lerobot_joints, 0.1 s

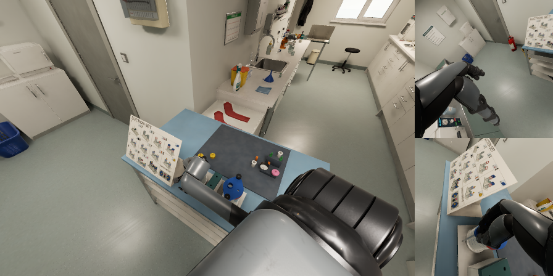R joints -11 12 -20 111 -14 -67 39, 485 -227 168, 0 0 -100, 96 -28 0, 19, tips 16 28 124, 25 62 125, 6 63 125, -14 43 56. L joints -24 71 65 127 90 -97 16, 371 483 601, 0 0 -100, -100 0 0, 96, tips 17 13 122, 29 -106 123, 6 -107 125, -18 -107 121. Torso joints 928. Base. Head -38 45. Camera 114 -48 825, 56 -44 -71, -62 -79 0
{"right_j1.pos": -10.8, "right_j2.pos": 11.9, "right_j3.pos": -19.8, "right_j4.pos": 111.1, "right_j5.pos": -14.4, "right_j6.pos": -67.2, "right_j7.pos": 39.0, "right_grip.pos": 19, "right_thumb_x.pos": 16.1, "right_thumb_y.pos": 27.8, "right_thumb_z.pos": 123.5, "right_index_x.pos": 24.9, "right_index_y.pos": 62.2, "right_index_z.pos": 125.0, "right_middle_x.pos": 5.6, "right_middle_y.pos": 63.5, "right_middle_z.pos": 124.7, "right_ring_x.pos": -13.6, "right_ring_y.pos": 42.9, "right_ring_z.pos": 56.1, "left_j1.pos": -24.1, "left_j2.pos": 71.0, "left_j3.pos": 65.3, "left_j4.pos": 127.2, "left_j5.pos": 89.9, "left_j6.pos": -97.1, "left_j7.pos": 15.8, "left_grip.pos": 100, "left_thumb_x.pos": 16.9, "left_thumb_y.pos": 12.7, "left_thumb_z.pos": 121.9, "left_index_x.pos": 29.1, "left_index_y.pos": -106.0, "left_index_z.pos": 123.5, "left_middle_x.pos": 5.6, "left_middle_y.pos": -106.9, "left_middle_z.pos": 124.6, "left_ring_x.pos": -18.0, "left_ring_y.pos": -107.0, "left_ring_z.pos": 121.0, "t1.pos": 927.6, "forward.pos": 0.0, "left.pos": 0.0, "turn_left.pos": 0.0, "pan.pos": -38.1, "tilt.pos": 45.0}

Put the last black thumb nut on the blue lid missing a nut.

{"right_j1.pos": -5.7, "right_j2.pos": 11.8, "right_j3.pos": -25.8, "right_j4.pos": 105.4, "right_j5.pos": -26.2, "right_j6.pos": -81.5, "right_j7.pos": 69.9, "right_grip.pos": 4, "right_thumb_x.pos": 17.7, "right_thumb_y.pos": 42.6, "right_thumb_z.pos": 119.8, "right_index_x.pos": 23.9, "right_index_y.pos": 54.0, "right_index_z.pos": 122.6, "right_middle_x.pos": 5.6, "right_middle_y.pos": 54.1, "right_middle_z.pos": 120.8, "right_ring_x.pos": -13.5, "right_ring_y.pos": 42.9, "right_ring_z.pos": 56.0, "left_j1.pos": -24.2, "left_j2.pos": 70.9, "left_j3.pos": 65.4, "left_j4.pos": 127.3, "left_j5.pos": 89.9, "left_j6.pos": -97.1, "left_j7.pos": 15.8, "left_grip.pos": 100, "left_thumb_x.pos": 16.9, "left_thumb_y.pos": 12.7, "left_thumb_z.pos": 121.9, "left_index_x.pos": 29.1, "left_index_y.pos": -106.0, "left_index_z.pos": 123.5, "left_middle_x.pos": 5.6, "left_middle_y.pos": -106.9, "left_middle_z.pos": 124.6, "left_ring_x.pos": -18.0, "left_ring_y.pos": -107.0, "left_ring_z.pos": 121.0, "t1.pos": 927.7, "forward.pos": -0.1, "left.pos": 0.0, "turn_left.pos": 0.0, "pan.pos": -38.0, "tilt.pos": 45.0}
